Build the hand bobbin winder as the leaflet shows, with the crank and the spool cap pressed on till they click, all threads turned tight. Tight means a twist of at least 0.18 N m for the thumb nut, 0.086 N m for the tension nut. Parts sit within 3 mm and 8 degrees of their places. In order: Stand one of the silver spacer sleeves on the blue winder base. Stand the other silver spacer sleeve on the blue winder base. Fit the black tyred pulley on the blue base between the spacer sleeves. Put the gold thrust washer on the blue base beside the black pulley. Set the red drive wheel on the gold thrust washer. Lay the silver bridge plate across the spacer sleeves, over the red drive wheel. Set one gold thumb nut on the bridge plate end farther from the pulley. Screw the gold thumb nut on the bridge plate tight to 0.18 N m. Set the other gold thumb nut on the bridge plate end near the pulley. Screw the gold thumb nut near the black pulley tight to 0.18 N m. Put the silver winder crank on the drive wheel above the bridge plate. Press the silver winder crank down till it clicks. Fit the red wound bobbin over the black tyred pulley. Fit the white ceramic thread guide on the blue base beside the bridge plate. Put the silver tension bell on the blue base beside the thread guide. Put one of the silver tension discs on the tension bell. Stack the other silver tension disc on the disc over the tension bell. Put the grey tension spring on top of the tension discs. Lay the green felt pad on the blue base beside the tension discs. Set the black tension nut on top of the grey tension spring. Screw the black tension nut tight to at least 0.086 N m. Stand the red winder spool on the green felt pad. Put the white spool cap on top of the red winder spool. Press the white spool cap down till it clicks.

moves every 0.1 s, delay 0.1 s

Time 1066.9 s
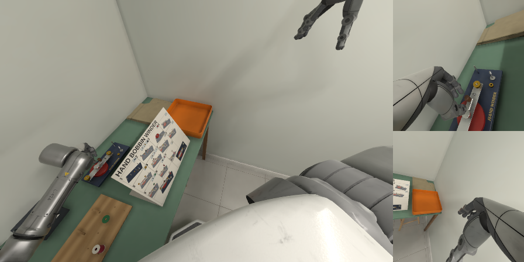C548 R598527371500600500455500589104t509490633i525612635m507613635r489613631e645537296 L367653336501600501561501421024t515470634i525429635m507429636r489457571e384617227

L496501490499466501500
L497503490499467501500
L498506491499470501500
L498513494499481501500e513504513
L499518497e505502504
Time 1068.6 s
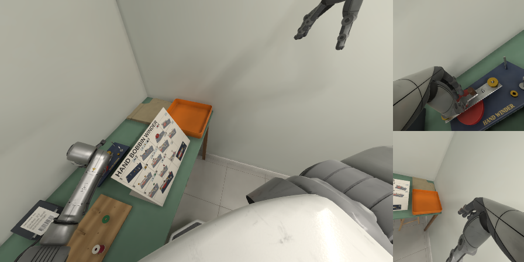C548 R597527371500600500455500589104t509490633i525612635m507613635r489613631e645537296 L366661331500600500595500470015t516465634i525433635m507435636r489457571e398626236

Lt501496500i500505500m500506500
Lt501496500i500505500m500506500
L499502499t501496500i500505500
L499504499t501496500i500505500
L500505499t501496501i500504500
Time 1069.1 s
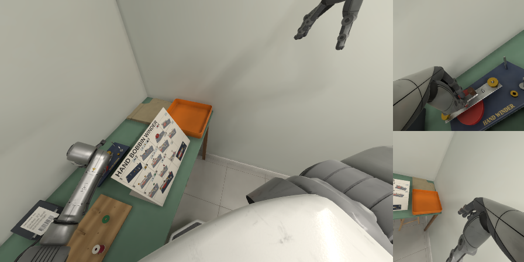C548 R597527371500600500455500589104t509490633i525612635m507613635r489613631e645537296 L365662331500600500595500470000t517459634i525441636m507444636r489457571e398626236

L500506498t500499500i500501500m500501500
L500509498t501489496i499506498m499506497r500499498
L499512499t502485494i498509497m499508496r500500497
L499514499t503471486i496515493m499513492r500500497
L500515498t503473487r500500497
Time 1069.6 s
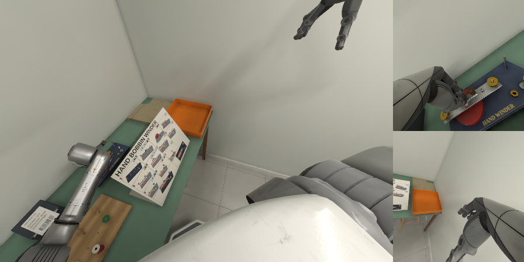C548 R597527371500600500455500589104t509490633i525612635m507613635r489613631e644537297 L364663332499600501595501470000t518455634i526446636m506448634r489457569e398626236

L501515498t503474488m500508495r500500497
L502514498t503475488r500500497
L501509498t503475488r500500497
L501504498t503476488r500499497
L501499498t502476488i496514494r500499497
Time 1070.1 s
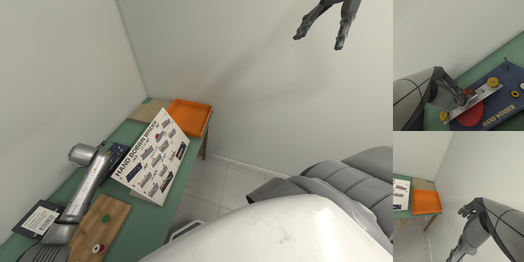C548 R597527371500600500455500589104t509490633i525612635m507613635r489613631e644537297 L364663332499600501595501470000t518452633i526445635m505455630r489456564e398626236

L501495498t502477489r500499497
Lt502477489r500499498
L500496498t502479490
Lt502479490r500498499
Lt502479490
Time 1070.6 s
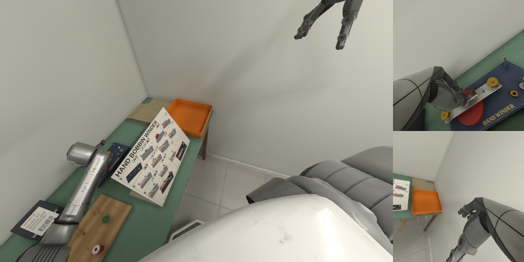C548 R597527371500600500455500589104t509490633i525612635m507613635r489613631e645537296 L366661331500600500595500470000t519449632i526442636m505456629r489455561e399626235

Lt501483492i497515494m501500500r500499499
Lt501494496i499506497m501493503r500501502
Lt498513500i501489501m500480505r500501505
Lt496527501i499480500m501471505r500503510
Lt495527502i500482500
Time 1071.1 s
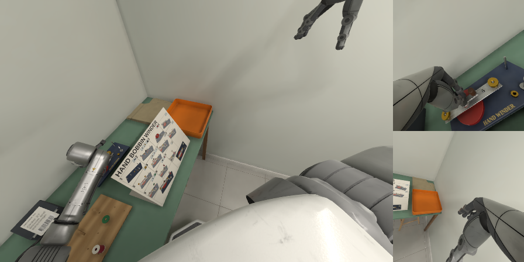C548 R597527371500600500455500589104t509490633i525612635m507613635r489613631e645537296 L365661331500600500595500470000t519450631i527441636m506451631r489454562e399626236

Lm501485501r500501505
Lt499506501i500496500r500500502
Lt500501501i499499500
hold
Lt500499500
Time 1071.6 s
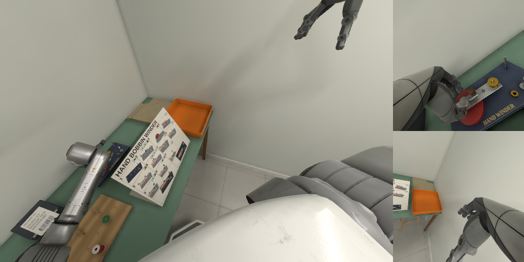C548 R597527371500600500455500589104t509490633i525612635m507613635r489613631e645537296 L365661331500600500595500470038t514477634i526422636m507423635r489456571e399626236

Lt500499500i500501499
Lt500499500
L500500499
L500504499
L500508499
L499510499
L499508499
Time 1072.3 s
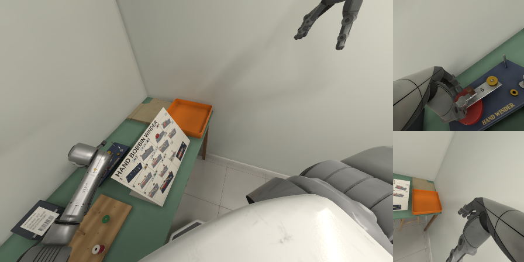C548 R597527371500600500455500589104t509490633i525612635m507613635r489613631e645537296 L365664331500600500595500470036t514475634i526423635m507423635r489456571e399627236

L500505498
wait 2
L500499499
Lt500498500i500501500m500501500
Lt501495500i500504500m500504500
hold
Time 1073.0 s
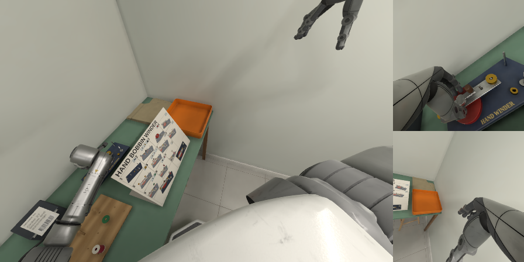C548 R597527371500600500455500589104t509490633i525612635m507613635r489613631e645537296 L366666331500600500595500470035t514475634i526424635m507423635r489456571e400627235

Lt501496500i500504500m500504500
Lt501496500i500504500m500504500
Li500504500m500504500
Lt500501500i500504500m500504500
Li500504500m500504500
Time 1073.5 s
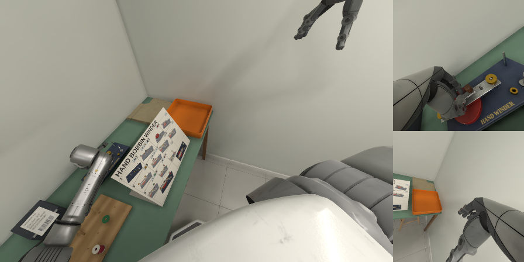C548 R597527371500600500455500589104t509490633i525612635m507613635r489613631e645537296 L366666331500600500595500470023t515469634i526430635m507430635r489456571e400627235

Li500504500m500504500
Li500499500m500505500
L500499499t501493499i499502499m500501499
L500497499t501487497i499505498m500504498r500500497
L500495499t501487497
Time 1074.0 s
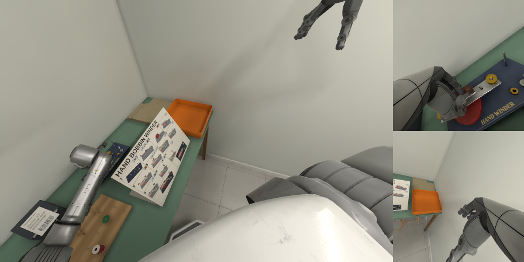C548 R597527371500600500455500589104t509490633i525612635m507613635r489613631e645537296 L365666331500600500595500470021t515471634i526433635m507434635r489456571e400627235

L500493499t501489498r500500497e496497501
L500493499t501488497i499507498m499507497r500500497
Lt501486496i498508498m499508497r500500497
L499496499t501484495i498509497r500500497
Lt501484495r500499497
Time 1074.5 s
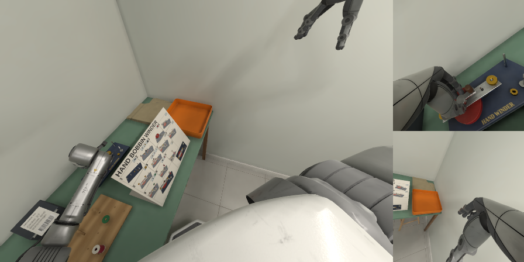C548 R598527370500600500455500589104t509490633i525612635m507613635r489613631e645537296 L366664331500600500595500470018t515468634i526433635m506434635r489456566e399626235

Lt501483495i499510497m500509496r500499497
L500497499t501483495r500499497
L500500499t501483495
L500502499t501483495m500508497r500499498
L500503499t501483495i498508498
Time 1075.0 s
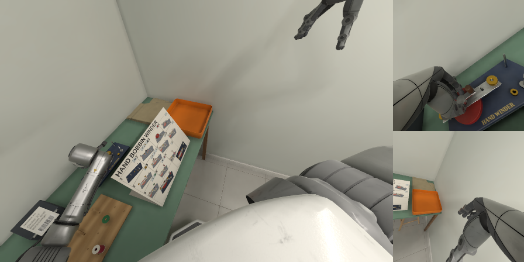C548 R598527370500600500455500589104t509490633i525612635m507613635r489613631e645537296 L366664331500600500595500470018t515468634i526434635m507435635r489455562e399626235

L500504499t501483495r500498499
Lt501483495i498509497
Lt501483495
Lt501483495
Lt501483495
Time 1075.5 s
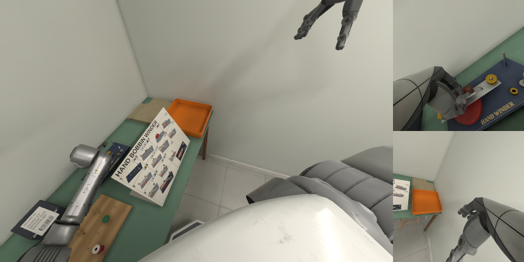C548 R597527371500600500455500589104t509490633i525612635m507613635r489613631e645537296 L366665331500600500595500470018t515468634i526434635m507435635r489453560e399627235

Lt500487497i499507498m499506498
Lt500496499i500502499m500502499
Lt500501500i500499500m500499500
hold
Li500499500m500499500
Lt500501500i500499500m500499500
Lt500503500i500497500m500497500
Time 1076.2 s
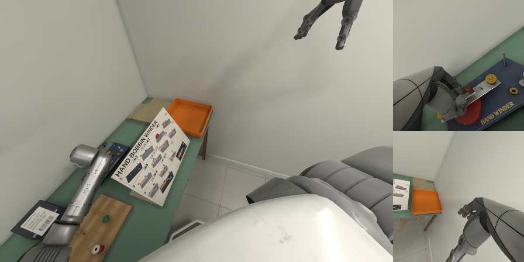C548 R597527371500600500455500589104t509490633i525612635m507613635r489613631e645537296 L366666331500600500595500470022t515470634i526432635m507433635r489453560e399627235

L500496499t499505500i500494500m500492500r500502503
L500491498t499503500m500492500r500503507
L500485498t500501500m500496500r500503507
L499481499t500499500r500501506
L499476499m500501500r500500504
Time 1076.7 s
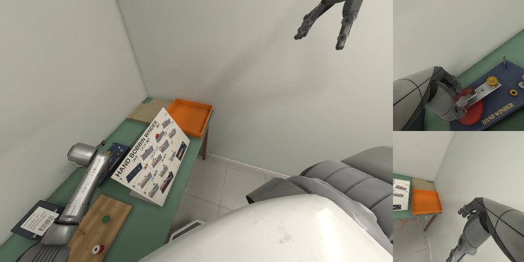C548 R597527371500600500455500589104t509490633i525612635m507613635r489613631e645537296 L366660331500600500595500470032t514474634i526426635m507425635r489456568e398626236

L499474499t500499500r500500503
L499483499
L500494499
Lr500500501
hold
hold
